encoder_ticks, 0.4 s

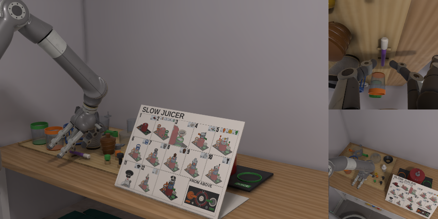R joints -24 38 -29 108 35 66 116, 566 127 61, -6 42 -91, -99 -14 0, 34, tips 0 -30 176, 30 125 157, 0 27 178, -30 125 157. Torso joints 795. Base. Camera -353 -1334 595, 68 70 -22, 72 -70 -2
1770,2477,1722,3278,2449,2796,3370,34,0,-30,176,30,125,157,0,27,178,-30,125,157,795,0,0,2048

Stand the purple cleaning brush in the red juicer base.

1781,2504,1735,3279,2480,2773,3350,34,0,-30,176,30,124,157,0,28,178,-30,124,157,795,0,0,2048
